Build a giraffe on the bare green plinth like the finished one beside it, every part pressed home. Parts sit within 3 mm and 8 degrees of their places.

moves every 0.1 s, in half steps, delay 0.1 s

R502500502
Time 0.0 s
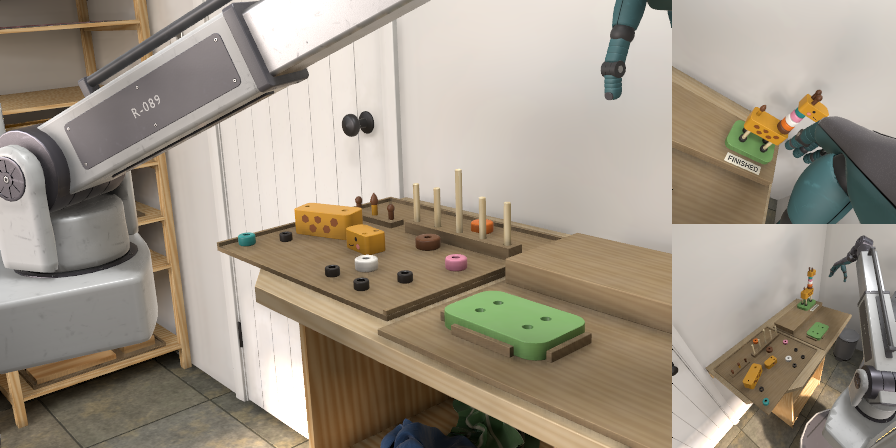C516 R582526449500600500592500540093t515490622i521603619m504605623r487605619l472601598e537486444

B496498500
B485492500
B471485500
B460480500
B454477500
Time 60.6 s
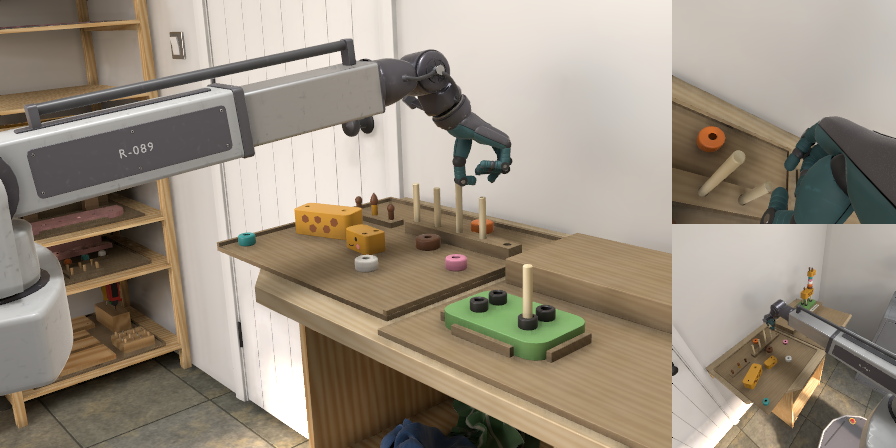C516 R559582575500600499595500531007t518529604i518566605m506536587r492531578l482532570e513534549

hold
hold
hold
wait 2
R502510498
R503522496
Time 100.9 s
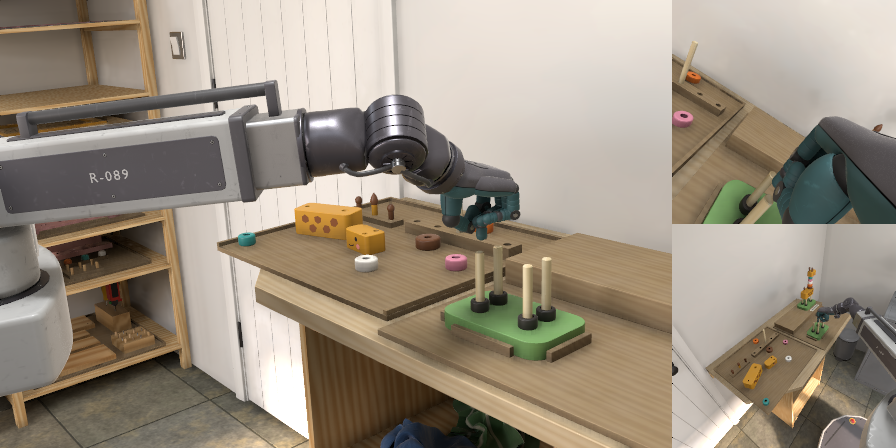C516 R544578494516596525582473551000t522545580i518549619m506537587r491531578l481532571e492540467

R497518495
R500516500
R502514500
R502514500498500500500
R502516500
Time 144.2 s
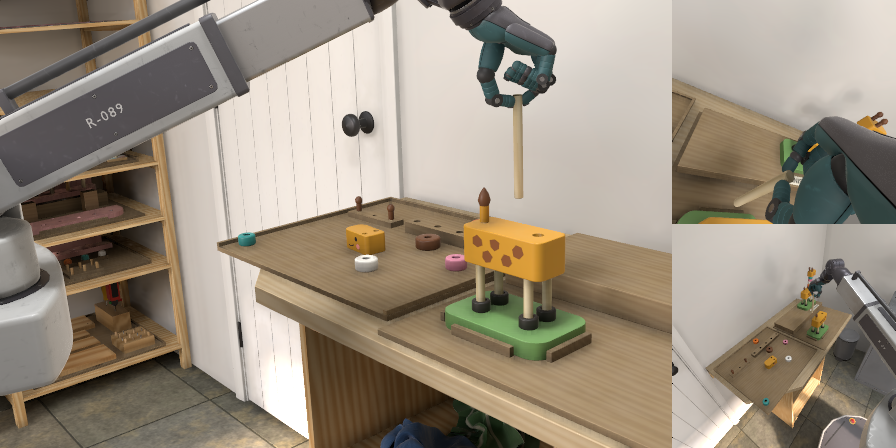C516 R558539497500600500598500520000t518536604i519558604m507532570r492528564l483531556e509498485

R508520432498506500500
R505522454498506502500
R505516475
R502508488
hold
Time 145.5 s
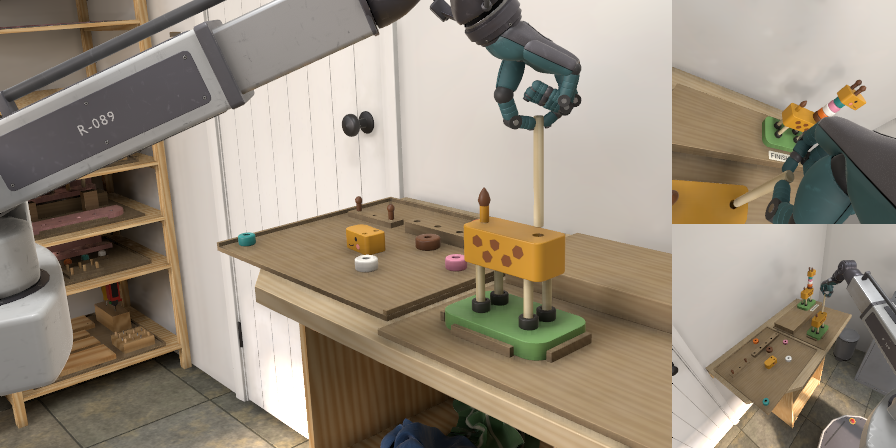C516 R559543480500600500599500515000t518536604i519558604m507532570r492528564l483531556e510502472

hold
hold
R502502500
R500506498
R500510498
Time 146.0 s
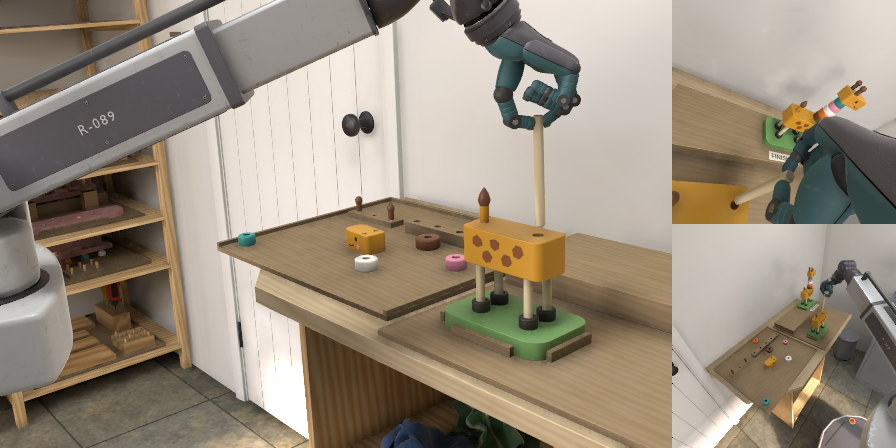C516 R559543480500600500599500515000t518536604i519558603m507532570r492528564l483531556e510502473

R502512498
R502512500
R502512500
R502512500
R502512500
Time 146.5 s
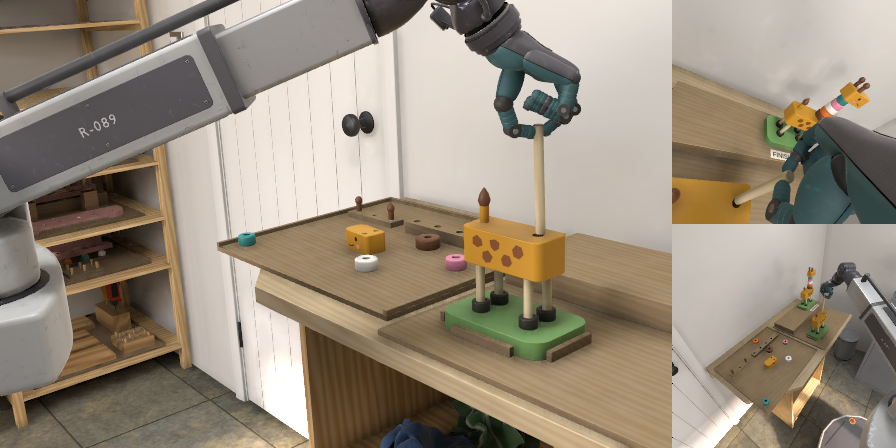C516 R559546480500600500599500515000t518536604i519558603m507532570r492528564l483531556e510504472

R502500500
R502496500
hold
hold
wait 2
R502496500
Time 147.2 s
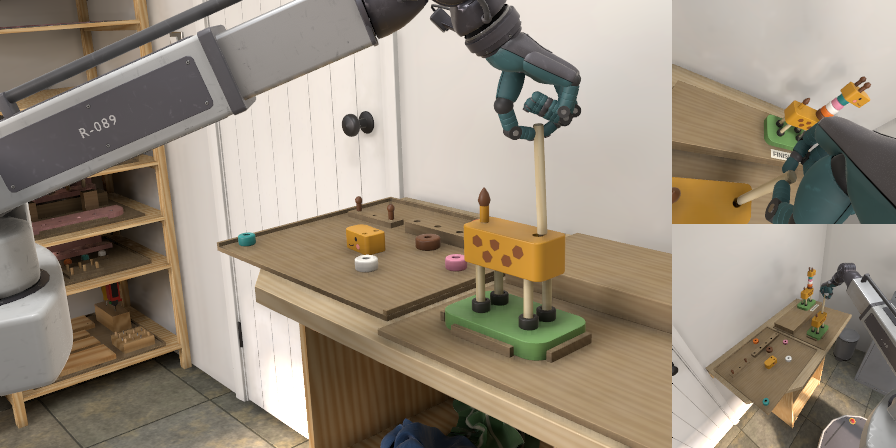C516 R559546480500600500599500515000t518536604i520558603m507532570r492528564l483531556e510504472

R500490500t499501499i500496499m500500501r500501499l501500502
R500488500i500497499m500501504r500501501l501500504
R502490500t500500499i500497499m500501506r500501503l500500505
Rm500501506r499501503l500500505
Rt500501499r499500502l500500504
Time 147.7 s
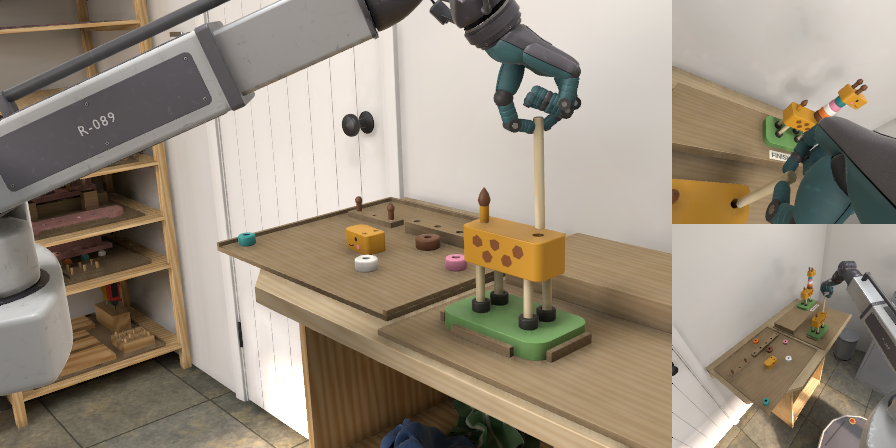C516 R559544480500600500599500515000t518535604i519558604m507533574r492529567l483531559e510503472

hold
hold
R502502502
R503504505
R503508507m500500502r500501500l501500502
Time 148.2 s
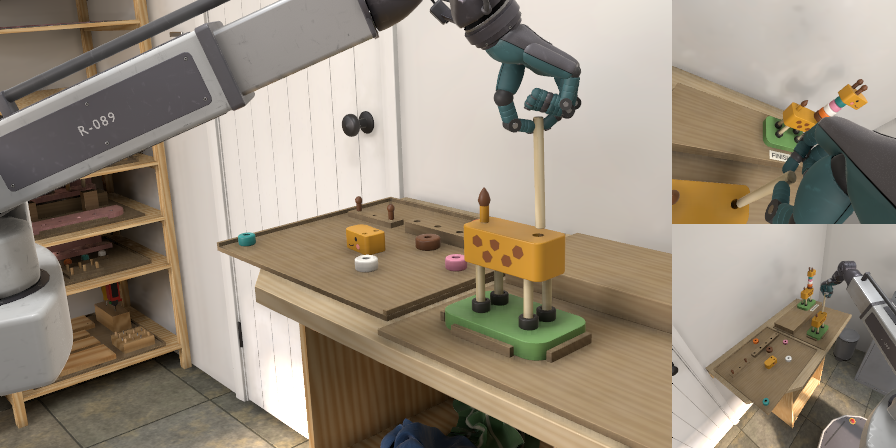C516 R559544480500600500599500515000t518535604i519558604m507533577r492529570l483531562e510503472

R501510504
R502512502
R502512500
R502512500
R502510500
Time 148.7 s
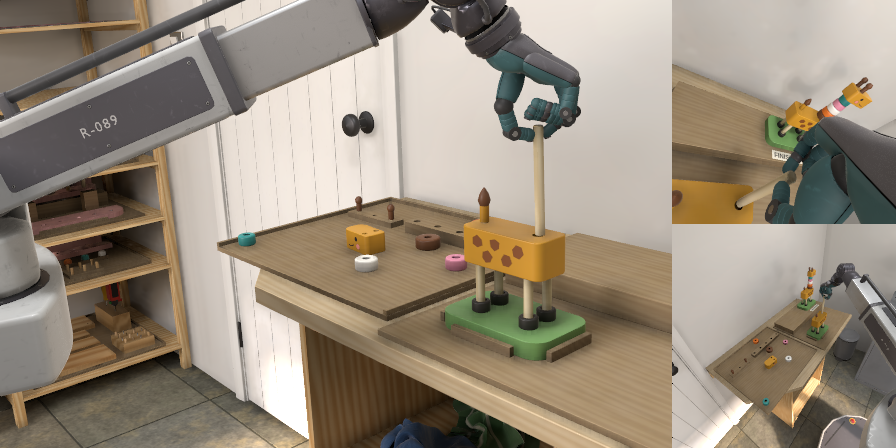C516 R560547481500600500599500515000t518536604i519558603m507533578r492530571l483531563e510505473

R502500500
hold
Rt500502499m500500499r500499498
hold
hold
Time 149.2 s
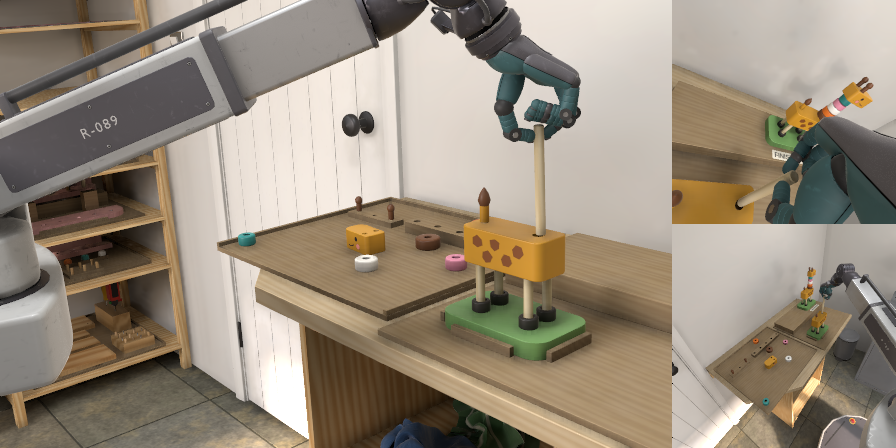C516 R560547481500600500599500515000t518536604i519558604m507533578r492530571l483531563e510505473

hold
R500494500
R500488500
R502488500
R502492500
R502496500
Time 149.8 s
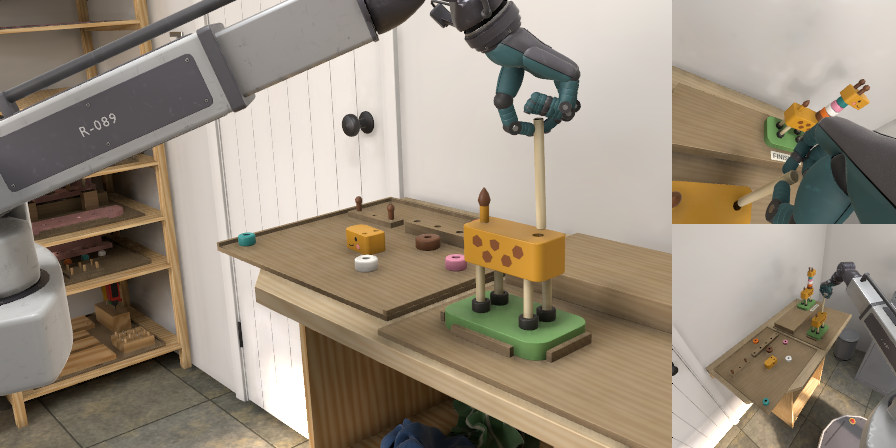C516 R560545481500600500599500515000t518536604i519558604m507533577r492530571l483531563e510503473

hold
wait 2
R498504500
R496508499
R496510499
R500510502
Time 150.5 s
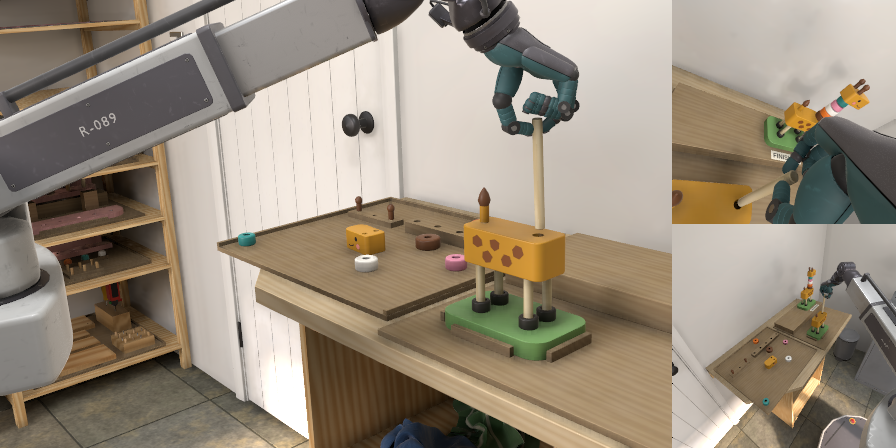C516 R559545481500600500599500515000t518536604i519558604m507533577r492530571l483531563e509504473

R502512502
R502512500
R502512500
R502510500
R502512500
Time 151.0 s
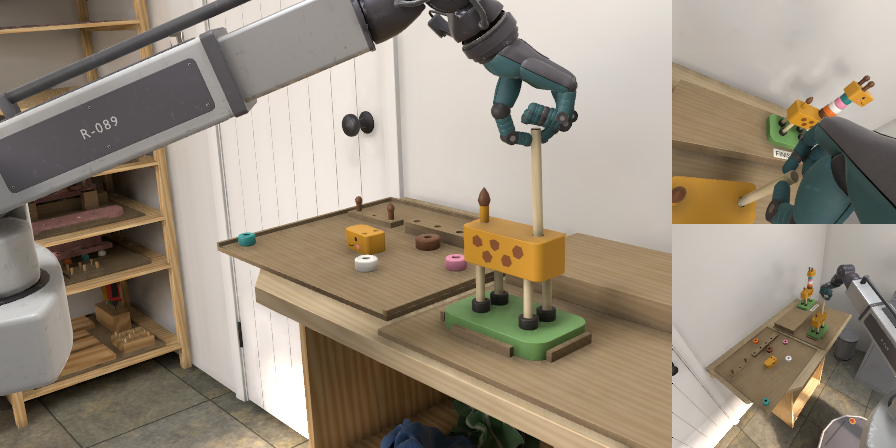C516 R559548481499600500599500515000t518536604i519558604m507533577r492530571l483531563e509506473

R502512500
R500512500
R500512500
hold
hold
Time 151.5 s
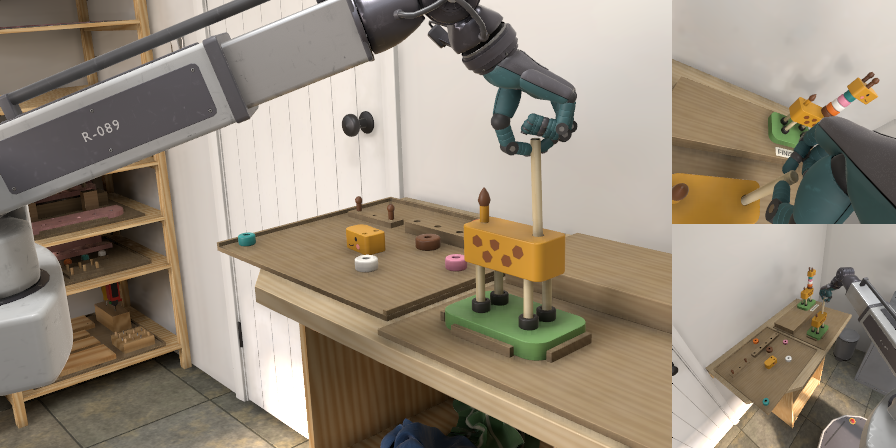C516 R559551481500600500599500515000t518536604i519558604m507533577r492530571l483531563e509509473

R502500500
hold
Rt499501498i500498499m500500501r500500499
R502502500t500500499i500499500m500500501r500500499
Rt500499500i500501500m500500499r499500500l500500499
R502502500m500500499r500500499l500500499
Rt500499500i500501500r500500499l500500501
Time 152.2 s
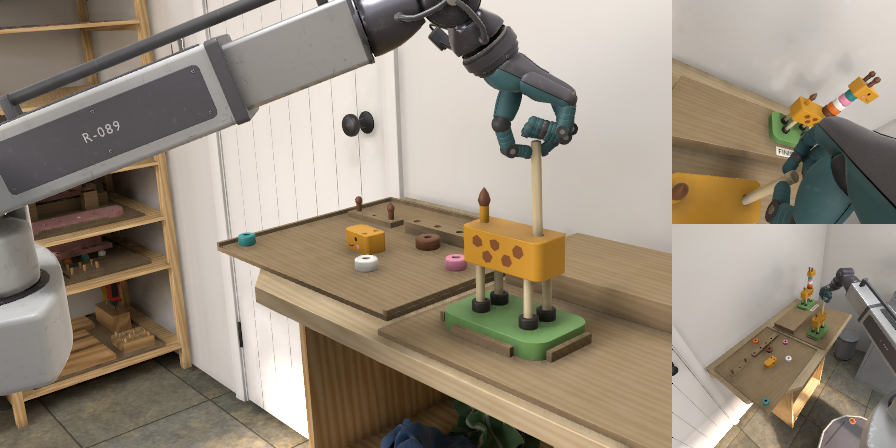C516 R559552481500600500599500515000t518535604i519559604m507533578r492530571l483531562e509509473

Rt500499500i500501500r501500500l500500501
Rt500496501i499503500
Rt500494501i499506501m500501503r500500502l500501502
R500498500t500496500m500501505r499501503l500501502
R500486500m500501506r499500504l500501502
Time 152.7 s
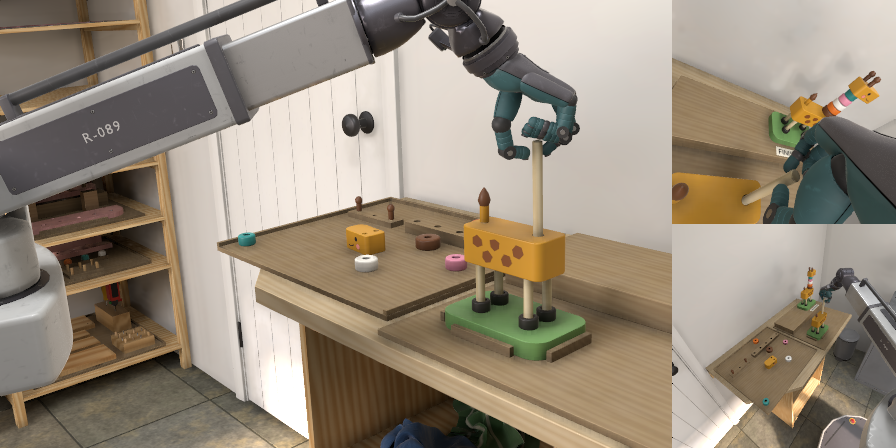C516 R559552481500600500599500515001t518531605i518562604m507533578r492530571l482531563e509509473

R502470500500498498500m500501505r499501503l500501502
R500452498504494493500r500501504l500501506
R498444498509488487500m499501503
R497454495517478479500m499501502l500501502
R497472493520474473500m500501502l500500502
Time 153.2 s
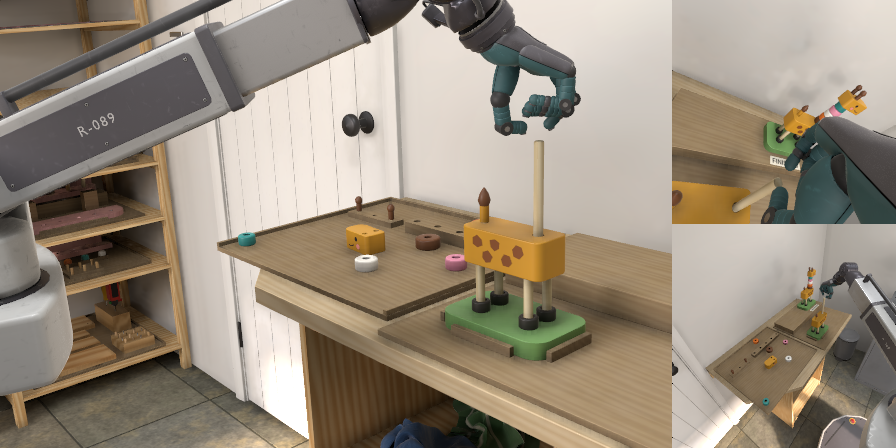C516 R559543481505600503598495519006t518529604i518566605m507535585r492531577l482532569e507503471

R497484493519478475500m500501501
R499490496516482481500m500501501
R500494498513488488500
R502498498507494495500
hold
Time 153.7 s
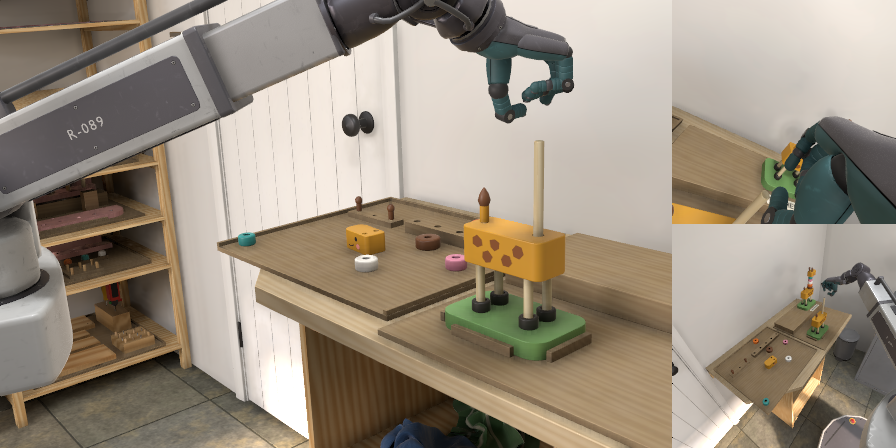C516 R558537480521596520590473535006t518529604i518566605m506536586r492531578l482532570e501506460

hold
R500500500500500500500
Rt505503501i500503501m500501502
Rt526516502i498524508m499510517r499501506l500501502
Rt543533495i502552504m497553537r496526532l496508516
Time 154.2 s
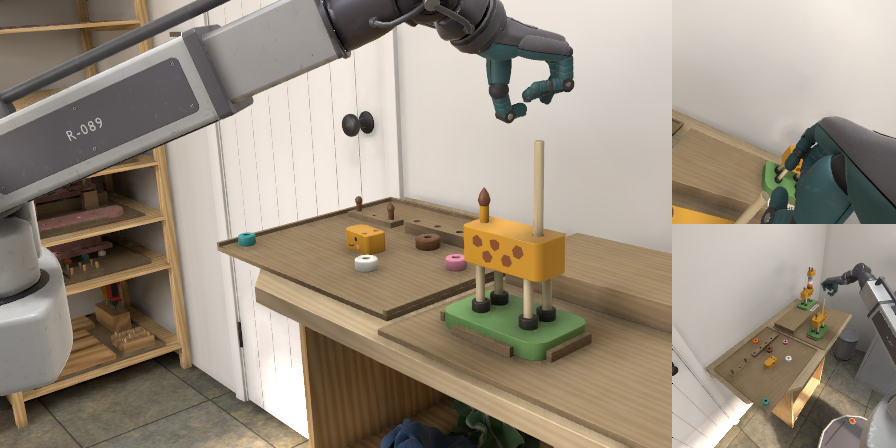C516 R558537480522595522589472535006t518530605i518566605m506536587r492531578l482532570e501506459

Rt542548482i507563491m497591524r492574537l486539532
Rt521554471i507548483m498594498r492599513l480571521
Rt494547472i508526482m502563479r495585484l483575498
Rt492527482i504508493m502521487r499537484
Rt497508493i501497503m502506495r500509493
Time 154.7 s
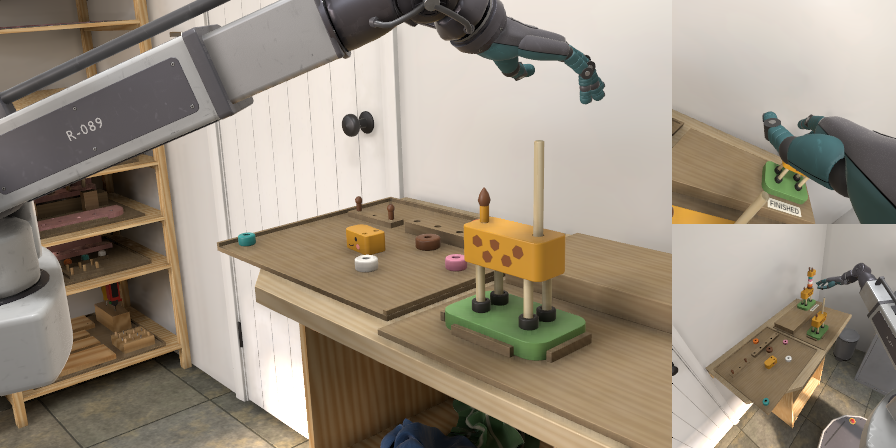C516 R558537480522595522589472535030t567591582i524636598m503637609r483625608l463596599e501506459

Rt499492505i494474520m500485510r500493506l499505495
Rt492477513i491444527m499436516r502461517l501484511
Rt480465512i494425519m501406495r506416503l509445514
Rt468457501i498440506m502418477r508409475l516425495
Rt471464493i500467498m504454466r505439466l516435474
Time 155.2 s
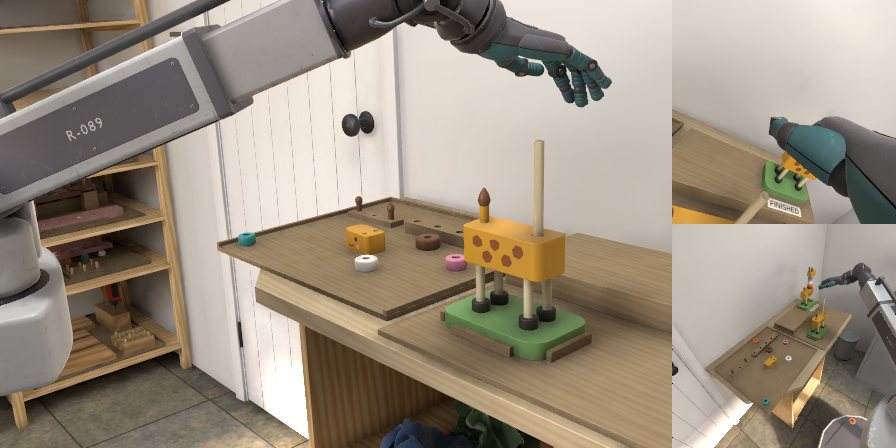C516 R558537480522595522589472535000t551582587i517587623m503583623r486595618l464597599e501506459

Rt480477494l513469475
Rt492491498m501494490r501495491l508491485
Rt497498498i500497499m500498496r501497492l503497493
R502508500t498498498i500495499
R502520500l501499497
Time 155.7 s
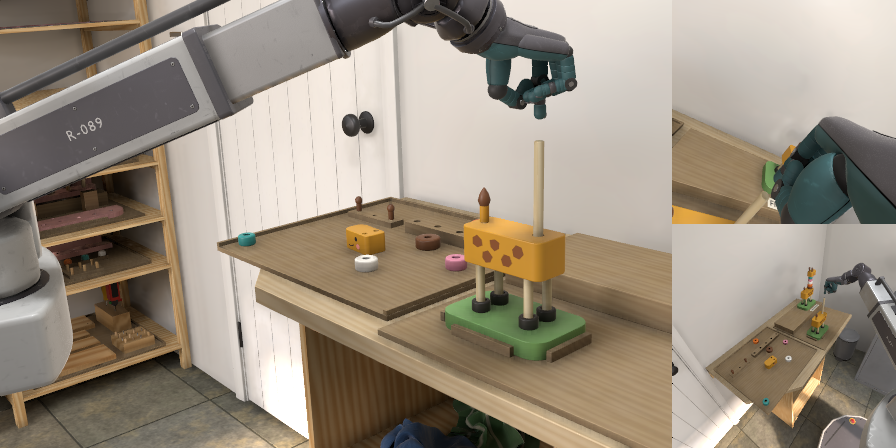C516 R558537480522595522589472535000t523547582i517554621m506537588r491533583l480533574e501506459

R502526502
R502526502
R502522500
R502516500
R502514500
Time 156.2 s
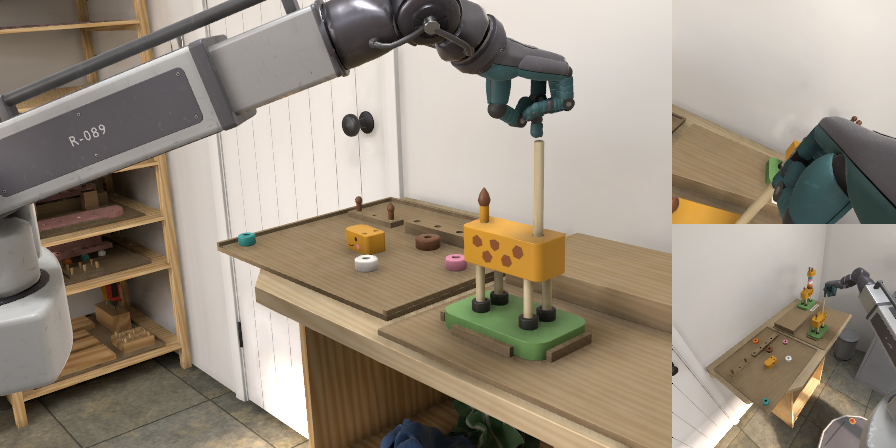C516 R558543480522595522589472535000t522545580i518550619m506537587r491532578l481532571e501511459

R502514500
R502520500500498502500
R504524501
R504528501
R504530501i500498499
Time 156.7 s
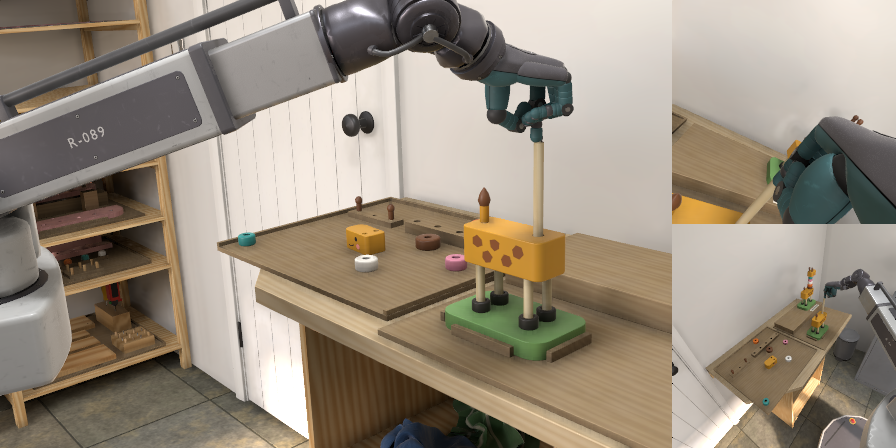C516 R558544480522595522589471536000t522545580i518551620m506537587r491532578l481532571e501513459

hold
R506530501499500504500
Ri500499500
hold
hold
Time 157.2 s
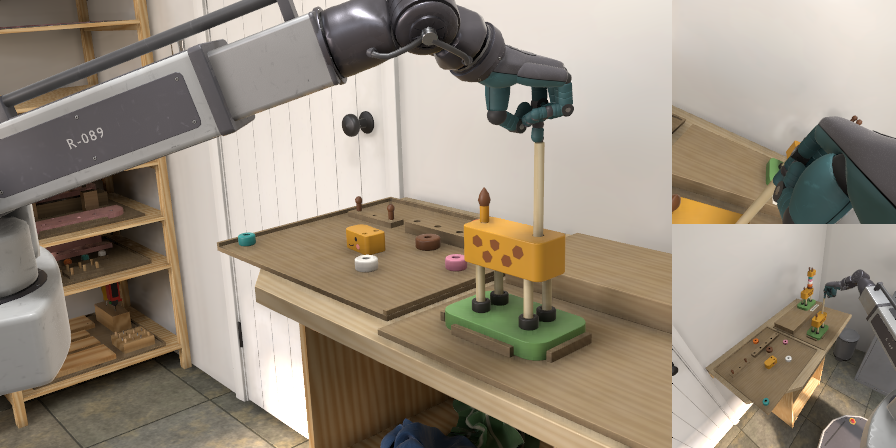C516 R558544480523595523589470535000t522545580i517551620m506537587r491532578l481532571e501513459

R504522501i501496499
R504512501i501495498
R498496508
R488480520
R474488536i500498499
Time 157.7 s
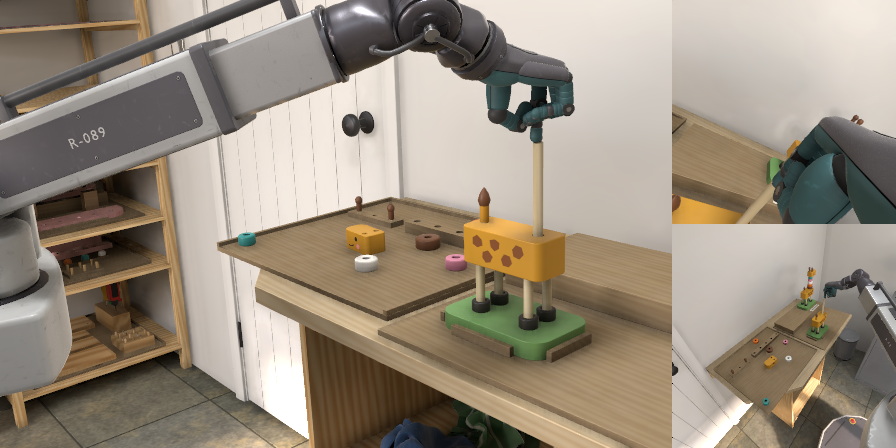C516 R558544480522595522589471535000t522545580i518548619m506537587r491532578l481532571e501512459

R461520551498500502500i500502501
R460550557497500504500
R465558552
R471552541
R480544531i499501500
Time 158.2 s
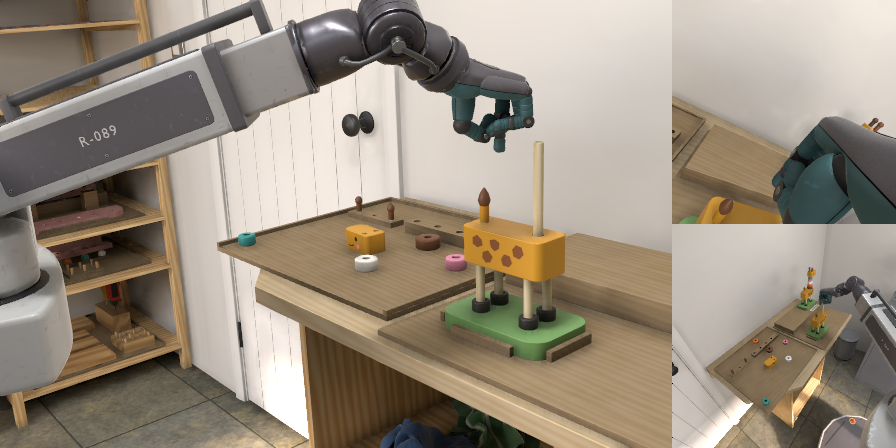C516 R550549491520596521590473536000t522545580i518549619m506537587r491532578l481532571e492517470

R488532520500500502500
R493520513
R497510505
hold
hold
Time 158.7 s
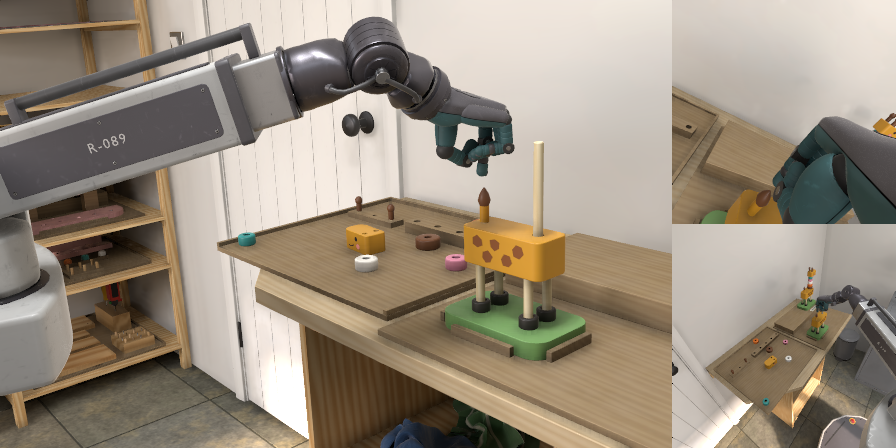C516 R545558498519596521590474536000t522545580i518550619m506537587r491532578l481532571e488523474

hold
R502510498502500498500
R502520498503500496500
R502520498
R502516500
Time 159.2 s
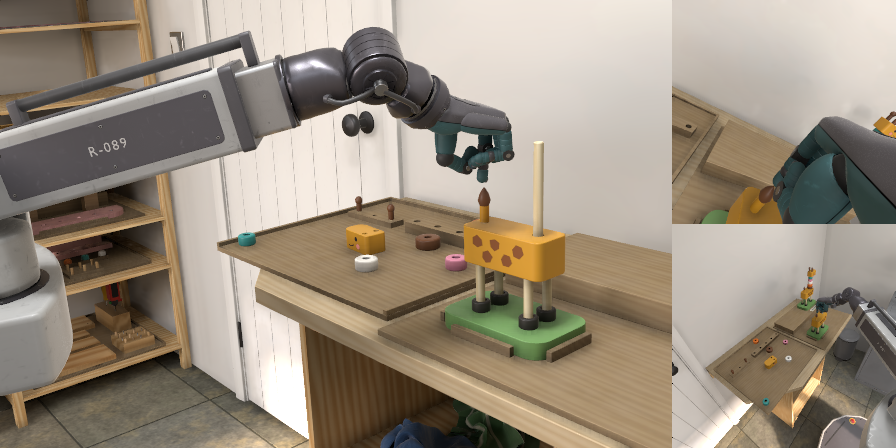C516 R545560497521595522589472535000t522545580i518550619m506537587r491532578l481532571e487525473

R502512500
R502512500i500503501
R502514500
R502518500
R502518500
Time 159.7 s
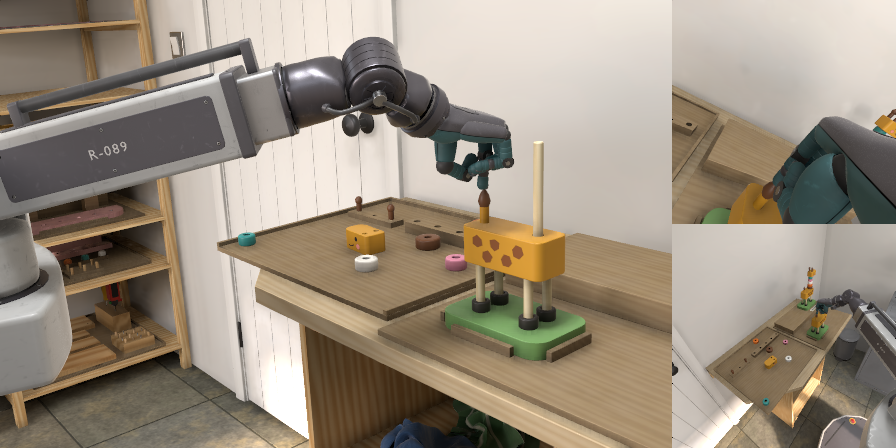C516 R545562497522595522589472535000t522545580i518551619m506537587r491532578l481532571e487528473

R504520501i499502501
Ri500498499
Ri500498499
Ri499500500
Ri500498500
R502518500i499502501
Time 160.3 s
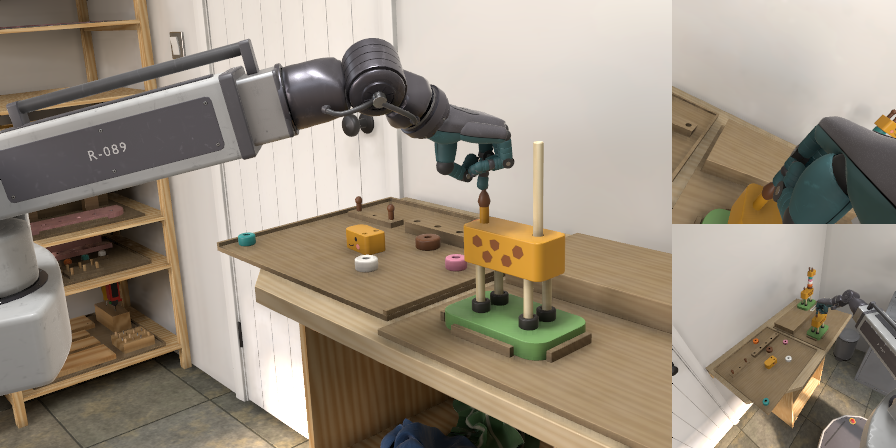C516 R545562497522595523589471535000t522545580i518550619m506537587r491532578l481532571e487528473

R502504500i500499499
R504490501
R504478501i500497499
R500470500i500500501
R500480498i500501501
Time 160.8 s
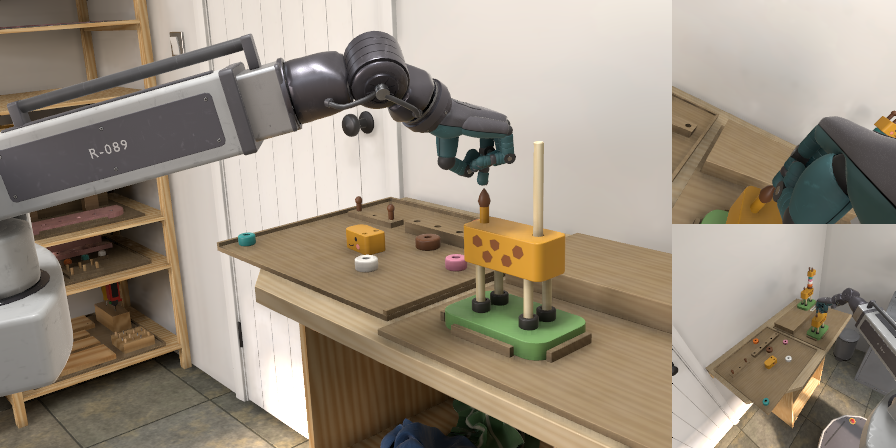C516 R546560497521595522589472535000t522545580i518548618m506537587r491532578l481532571e488526473

hold
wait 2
Rt499500502i499503501
Rt498497515i498514503
Rt496479535i497534503
Rt494458539i498543500
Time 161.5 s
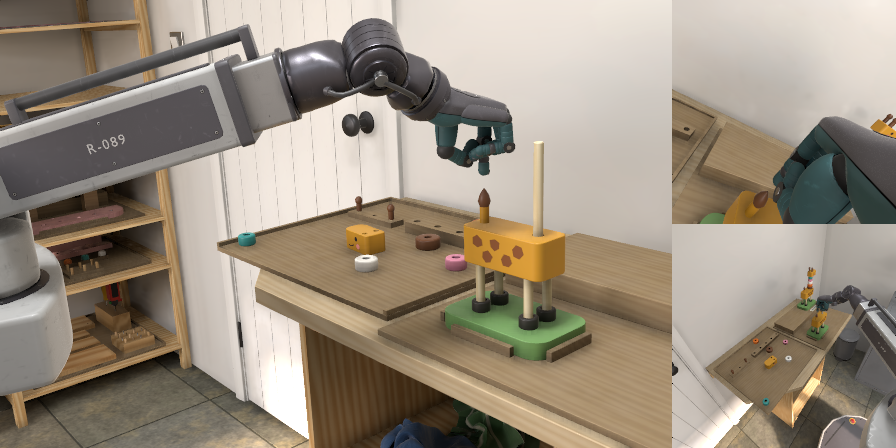C516 R545557497521595522589472535000t521545584i517554620m506537587r491532578l481532571e488523473

Rt495448526i500539496l501500500
hold
Rt499482500
Rt500494499
Rt500498500i500501500
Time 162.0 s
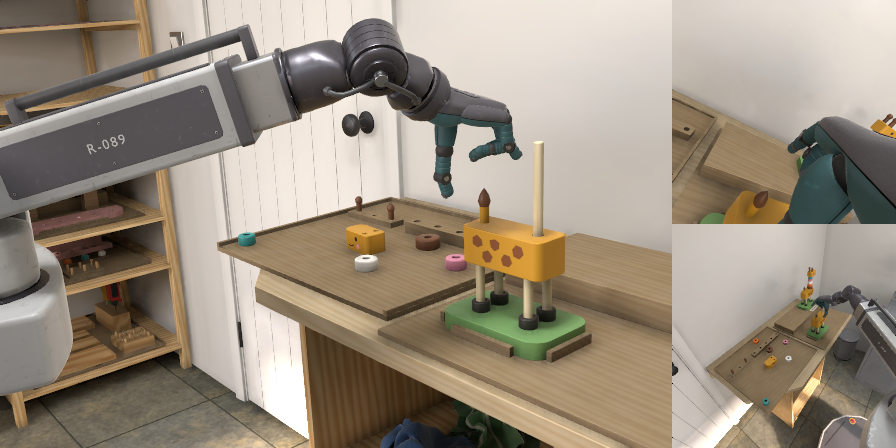C516 R545557497521595522589472535062t515492622i516602619m506537587r491532578l481532571e488523473

R500502508500502500500t500504500i500498501
R500506522502506502500t500508500i500494502
R498512540503510505500t500511500i499491502
R496516558505516507500t500511500i499490502
R493524576506522509500t500511500i500492502
